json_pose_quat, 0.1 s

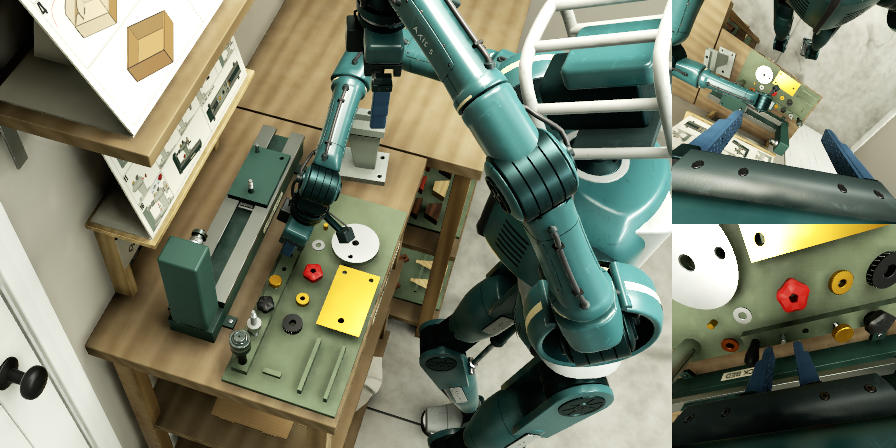R 470 -137 65, 25 -9 -96, 34 94 0, 27. L 349 -48 563, 0 0 -100, 0 100 0, 110. Base. Camera 456 743 1324, -5 -59 -80, -100 3 4
{"right": {"position": [0.470, -0.137, 0.065], "rotation": [0.133, 0.173, 0.976, -0.024], "gripper": 0.027}, "left": {"position": [0.349, -0.048, 0.563], "rotation": [0.000, 0.000, 1.000, 0.000], "gripper": 0.110}, "base": [0.000, 0.000, 0.000]}

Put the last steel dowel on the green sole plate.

{"right": {"position": [0.470, -0.136, 0.056], "rotation": [0.137, 0.173, 0.975, -0.026]}}
